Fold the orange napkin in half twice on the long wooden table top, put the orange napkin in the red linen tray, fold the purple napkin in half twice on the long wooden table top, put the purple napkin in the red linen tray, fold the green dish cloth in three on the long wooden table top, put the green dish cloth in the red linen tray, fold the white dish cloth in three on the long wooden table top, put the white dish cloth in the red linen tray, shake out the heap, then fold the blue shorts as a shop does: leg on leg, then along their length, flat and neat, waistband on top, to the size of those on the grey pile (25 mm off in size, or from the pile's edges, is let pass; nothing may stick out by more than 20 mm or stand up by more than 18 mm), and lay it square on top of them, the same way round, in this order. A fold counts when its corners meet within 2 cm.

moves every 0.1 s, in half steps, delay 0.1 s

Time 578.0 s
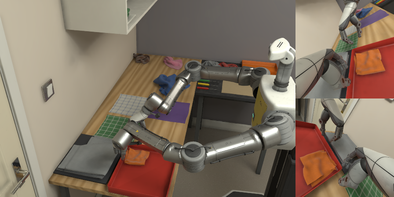C532 R484777586499600500402499479039t514523634i524578636m507578635r489579632e570710655 L465778546498600505528505404032t515473634i525425636m506425636r489425631e549720480

R514512458500526502500 L502496492
R512512460500526502500 L502496492
R512514460500526500500 L504494492
R512518460500526500500 L504496494
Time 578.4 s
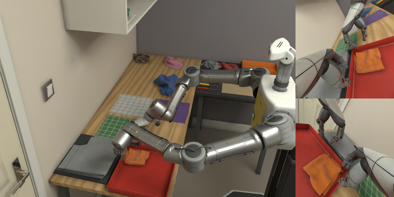C532 R486780577499600500400499499039t514523634i524578636m507578635r489579632e568714647 L465778544498600505528505404032t515473634i525425636m506425636r489425631e549720479

R514526458500524500500 L502496494
R512534460502522500500 L502496492
R510540470502520500500 L502496492
R506542482500518502500e496528456 L502496492
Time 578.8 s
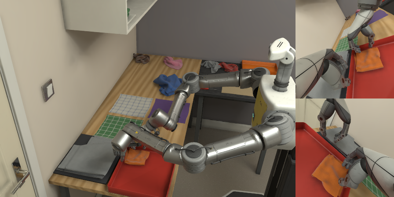C532 R488787568499600500401499516039t514523634i524578636m507578635r489579632e566721637 L464777543498600505528506404032t515473634i525425636m506425636r489425631e549720479

R504542492500512502500 L502496494
R504538498 L504496496
R504532502500500500500 L504496496
R502522502
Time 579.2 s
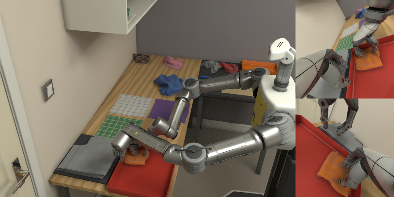C532 R488796567499600501402499521039t514523634i524578636m507578635r489579632e566726633 L464777541498600505528506404032t515473634i525425636m506425636r489425631e549720478

R502512502
hold
hold
L502498500
Ri501501500
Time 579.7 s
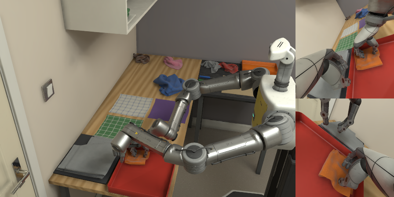C532 R488797567499600500402499521038t514523634i524578636m507578635r489579632e567727632 L464777541498600505528506404032t515473634i525425636m506425636r489425631e549720478

R502500502
R500500504
R498500506500502500500
R498500510500504500500
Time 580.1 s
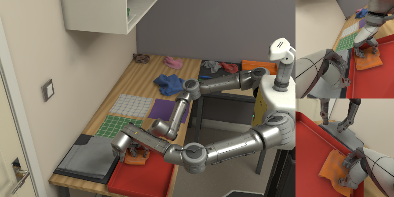C532 R488797568499600500402499521039t514523634i525578635m507578635r489579632e567727632 L464777541498600505528506404032t515473634i525425636m506425636r489425631e549720478

R498500510500504502500
R496500512500504502500t500501500
R496500510500504500500i499500500
R496502510500504500500
